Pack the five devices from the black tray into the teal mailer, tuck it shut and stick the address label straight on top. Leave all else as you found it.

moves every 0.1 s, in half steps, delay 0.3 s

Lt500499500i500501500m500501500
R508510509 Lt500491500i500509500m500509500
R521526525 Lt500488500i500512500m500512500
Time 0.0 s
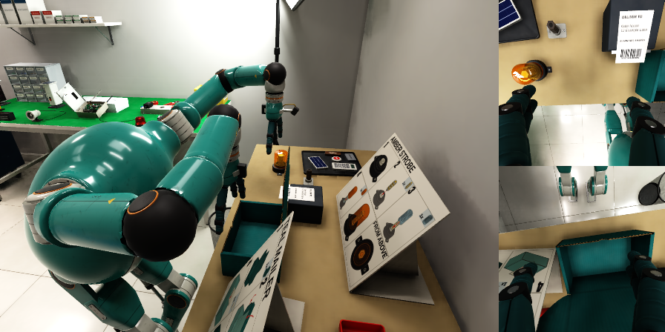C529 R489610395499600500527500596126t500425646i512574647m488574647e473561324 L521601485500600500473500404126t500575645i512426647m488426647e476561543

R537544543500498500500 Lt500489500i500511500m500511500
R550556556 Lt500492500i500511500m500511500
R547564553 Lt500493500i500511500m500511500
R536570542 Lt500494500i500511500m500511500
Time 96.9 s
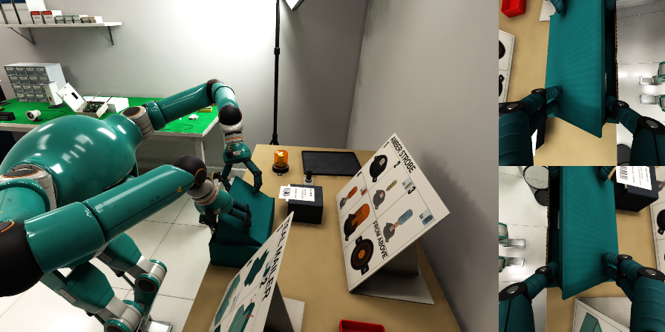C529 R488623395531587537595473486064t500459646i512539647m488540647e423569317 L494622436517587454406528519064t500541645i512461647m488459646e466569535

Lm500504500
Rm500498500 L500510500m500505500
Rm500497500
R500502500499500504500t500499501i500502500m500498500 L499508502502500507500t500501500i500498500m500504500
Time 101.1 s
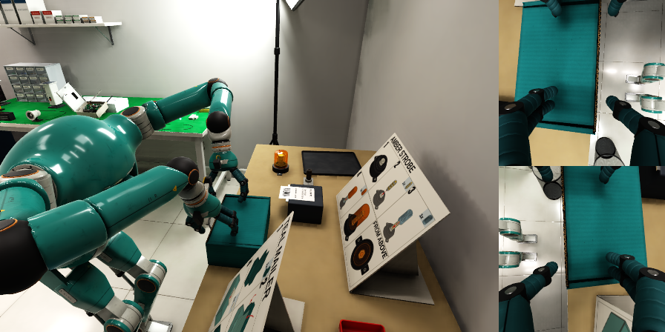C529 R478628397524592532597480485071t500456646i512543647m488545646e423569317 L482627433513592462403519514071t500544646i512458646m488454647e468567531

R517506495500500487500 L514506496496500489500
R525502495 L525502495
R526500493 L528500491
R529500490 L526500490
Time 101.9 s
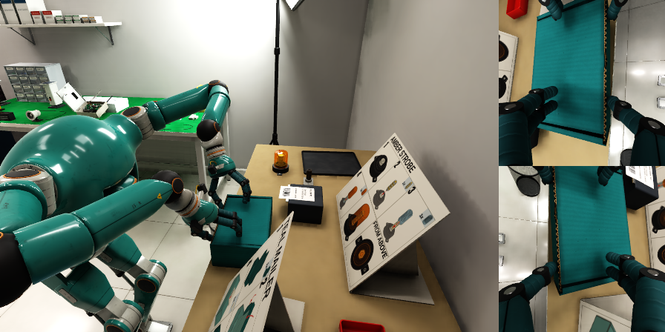C529 R484631395544584532590458486071t500455646i512543647m488543647e420571314 L488629432532584456410541513071t500545645i512458646m488457646e468569532

hold
hold
R494476501t500506500i500494500m500494500e494482501 L496476499t500499500i500506500m500506500e494480501
R489452501500502500500t500512500i500488500m500488500e489470501 L490452500499498502500t500499500i500512500m500512500
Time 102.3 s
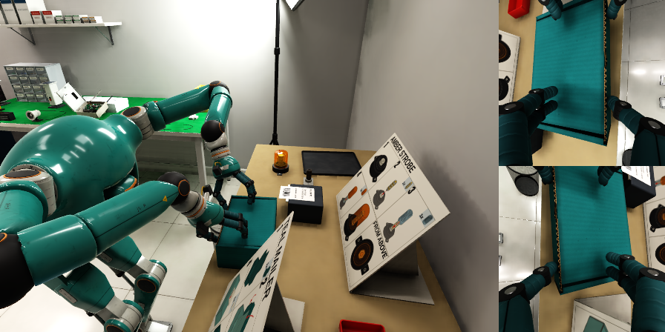C529 R486631394544584532590458487070t500455646i512543647m488543647e420572314 L491629431532584457410541513071t500545645i512458646m488457646e469570530

R492440504502514504500t500512500i500488500m500488500 L489440504496486502500t500501500i500512500m500512500
R501444506505528507500t500512500i500488500m500488500 L495444509492472504500t500501500i500512500m500512500
R515462507507542508500t500513500i500488500m500488500 L507460511487454507500i500512500m500512500
R525480507507554511500t500513500i500488500m500488500 L517480514481438511500i500512500m500512500
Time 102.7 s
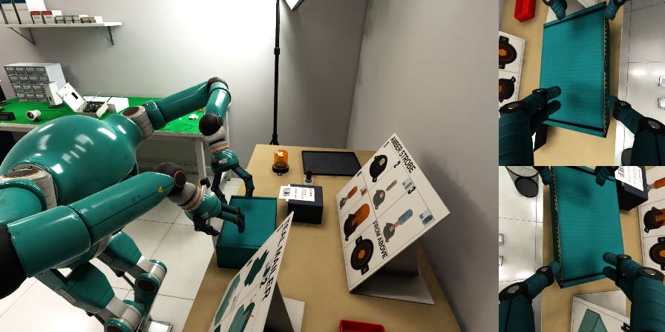C529 R485624394544584531590459484056t500463646i512536647m488536647e419568314 L489623431533584457409541511063t500545645i512465647m488464647e468566531

R529488508508558512500t500512500i500488500m500488500 L523488516477424512500t500495500i500501500m500501500e502488488
R529488508510560510500t500504499i500497499m500497499 L527486517474414513500t500486499i500505498m500505498
R528490507508560512500t500511496i500491497m500492497 L527484517473410514500t500493500i500503500m500504500
R529490508508560512500t500502499i500498499m500499499e539480547 L527484517473408514500t500489500m500504500
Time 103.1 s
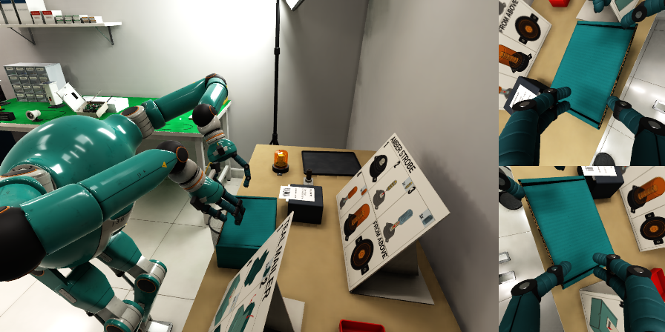C529 R489616395547586520582466453027t500478646i512522647m488523647e423564319 L492615434543582462411534471051t500545645i512478647m488477647e467563531

R529490508507560511500t500509497i500493498m500493498 L529486518469410513500t500488500m500502501
R529488508508560509500t500513495i500489497m500489497 L529490521463412511500t500488500
R529488508510558510500t500498502i500500502m500501502 L530496524454416509500t500489500m500501500e501506506
R529490508508558512500t500499501i500501501m500501501 L527502524443422503500t500493498i500506498m500507498e495514522
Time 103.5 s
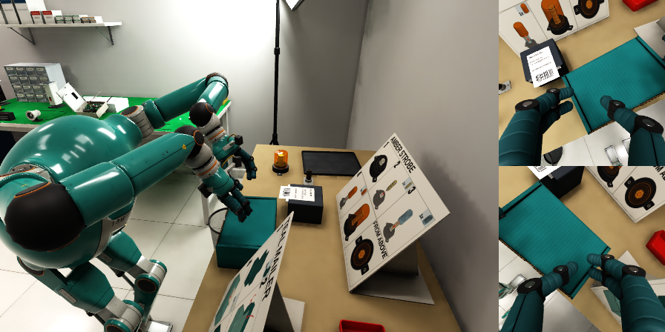C529 R495614397544589504554477419013t500486644i512515645m488516645e432561328 L498611438555581480448514416036t500534645i512481646m488480646e468561526

R529490508507558511500t500491504i500506503m500505503 L523510529436430497500t500498500i500499500m500501500e489526542
R528490507508554509500t500495502i500503501 L522514530431436490500t500496499i500503499m500504499
R522494505507544508500 L521516528428438488500t500490497i500507498m500506498
R515494504503530505500 L521516525428440488500t500499500i500500501m500499500
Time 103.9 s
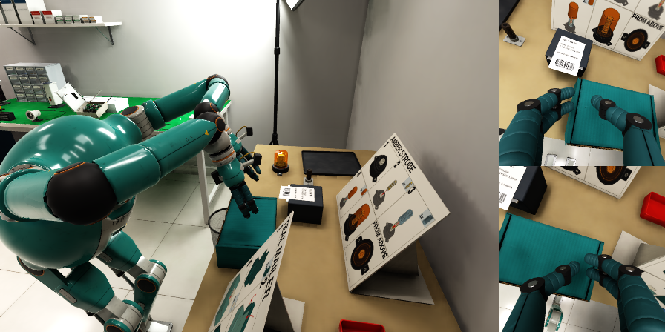C529 R502612398535593492515486402007t500489644i512512646m488514645e440558339 L504611443561578484507475403020t500521645i512483646m488483646e469563527

R507496501503516503500 L520516526428440488500t500502501i500496501m500496501
L520520526430442487500
L521532519442452489500e506552499
L523546513454462491500t500501501i500499500e508552496
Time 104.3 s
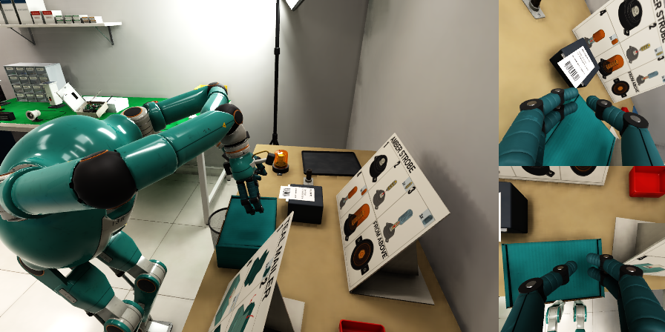C529 R506610399527595486486490401013t500484646i512514647m488515647e444558348 L510614449576561478540429442013t500516644i512486646m488486645e466572536

L518554507474478494500
L512554502
R500500500 L507532501
L503512500
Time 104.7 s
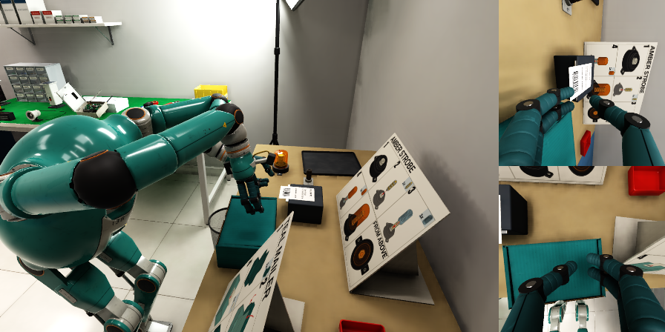C529 R506610399527595487485490402013t500484646i512514647m488515647e445558348 L515623453587547484546412491022t500520645i512481646m488481646e467587538

hold
hold
L511504499
L524510499
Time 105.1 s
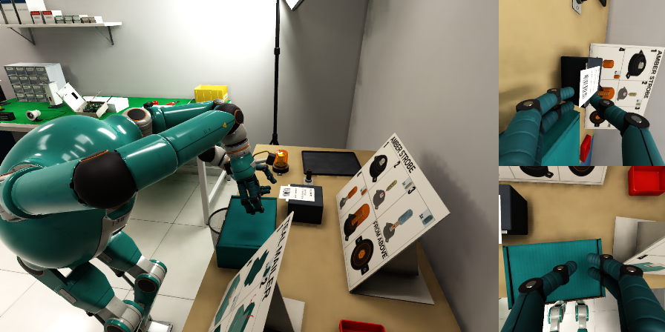C529 R506610399527595487485490402013t500484646i512514647m488515647e445558348 L516628453587547484546412492022t500520646i512481646m488481646e468589537

L527514499
L527516499
L527516496
L522512495e505500491
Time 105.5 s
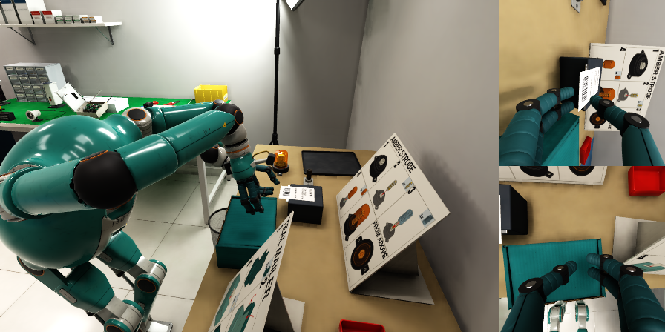C529 R506610399527595487485490402013t500484646i512514647m488515647e445558348 L520629453587547484546412491022t500520646i512481646m488481646e468590537

L513506497
hold
hold
Lt500495500i500504500m500503500
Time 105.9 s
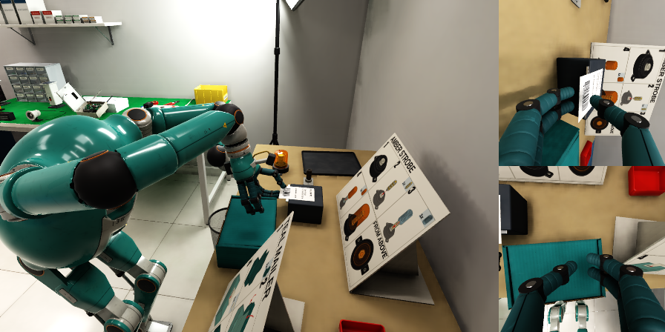C529 R506610399527595487485490402013t500484646i512514647m488515647e445558348 L525632452587547484546412491022t500520646i512481646m488481646e468591536

Li500505500m500504500
Lt500495500
Lt500495500i500505500m500504500
Lt500495500i500505500m500504500
Lt500495500i500505500m500504500
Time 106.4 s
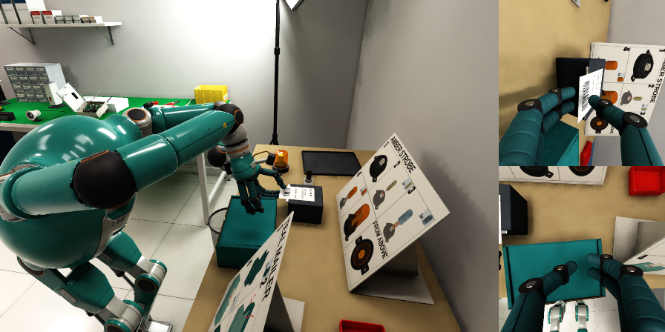C529 R506610399527595487485490402013t500484646i512514647m488515647e445558348 L525632452587547484546412491015t500516646i512484647m488484646e469591536

Lt500495500i500505500m500504500
Lt500495500i500505500m500504500
Lt500495500i500505500m500504500
Lt500499500i500505500m500504500
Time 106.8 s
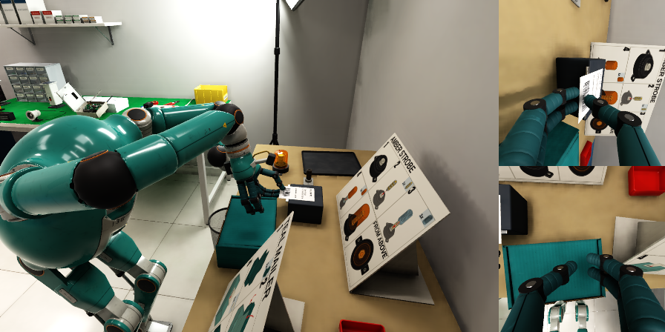C529 R506610399527595487485490402013t500484646i512514647m488515647e445558348 L525632452587547484546412491006t500511646i512489647m488488646e469591536

Li500500499m500505500
Lt500497499i500502499m500501500
Lt500493497i500504498m500501499
Lt500490496i500507498m500503498
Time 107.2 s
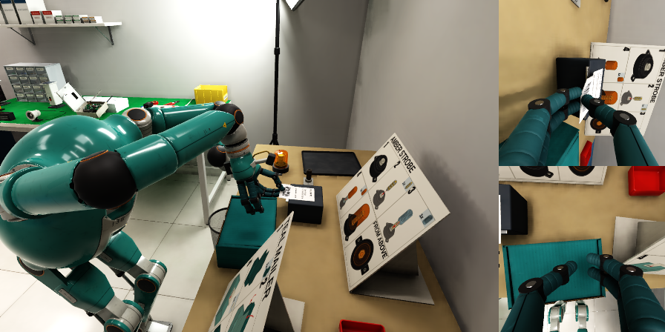C529 R506610399527595487485490402013t500484646i512514647m488515647e445558348 L525632452587547484546412491000t500508646i512493647m488492647e468591536

Lt500489495i500508497m500506497
hold
Lt500491496
L501502498
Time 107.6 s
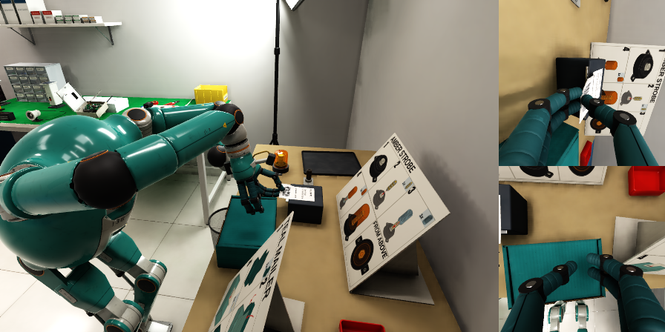C529 R506610399527595487485490402013t500484646i512514647m488515647e445558348 L525632452587547484546412491000t500507646i512493647m488492647e469591536

hold
hold
L497482500
L494458501
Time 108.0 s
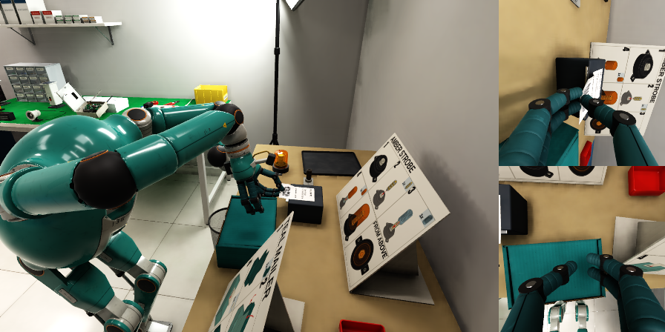C529 R506610399527595487485490402013t500484646i512514647m488515647e445558348 L525632452587547484546412491000t500506646i512493647m488492646e469591536

L485436503
L475418503
L464416487e503452487
L452426467500498503500
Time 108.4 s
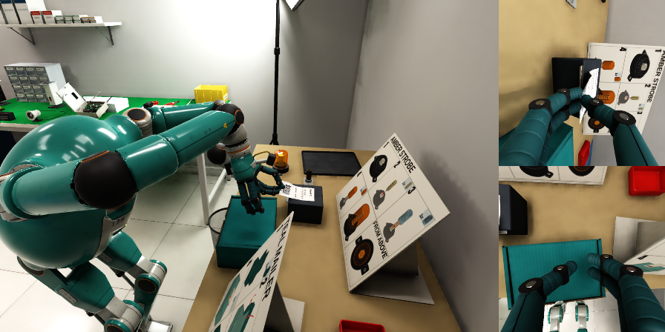C529 R506610399527595487485490402013t500484646i512514647m488515647e445558348 L524626452587547484546412491000t500506646i512493647m488493646e468587537

L443454441501496506500
L439486423501494508500
L438498414501494508500e539490385
L435502412501496508500e527466381
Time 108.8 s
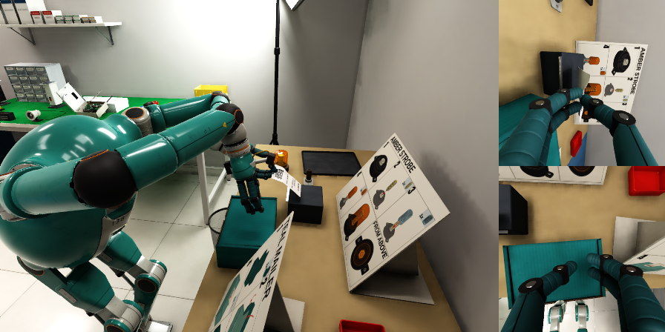C529 R506610399527595487485490402013t500484646i512514647m488515647e445558348 L516611449587547484547412491000t500506646i512493647m488493646e469580534

L437502413501496508500e513446379
Re500500500 L440502415502496507500e499434383
L450500429501496506500e488436400
L462502449501496506500e485450429
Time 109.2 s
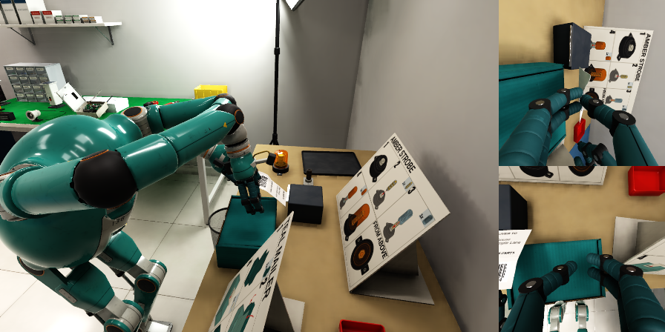C529 R506610399527595487485490402013t500484646i512514647m488515647e445558348 L502609431584553488552415493000t500506646i512493647m488493646e477576510

L479500472e489468463
hold
hold
hold
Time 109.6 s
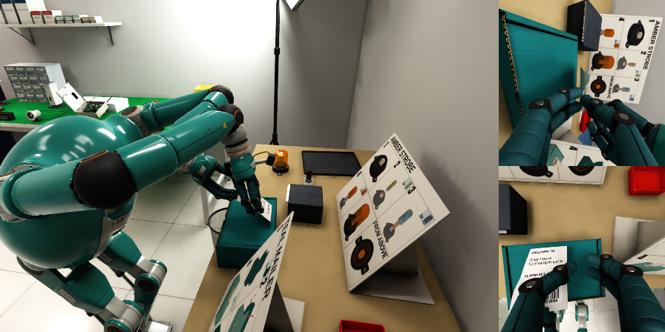C529 R506610399527595487485490402013t500484646i512514647m488515647e445558348 L490609415582557491556418493000t500506646i512493647m488493646e475562487

L499518504e499494502
R502502504 L499534507e498494499
R511514519 L498538506e499500494
R520532539 L495538503
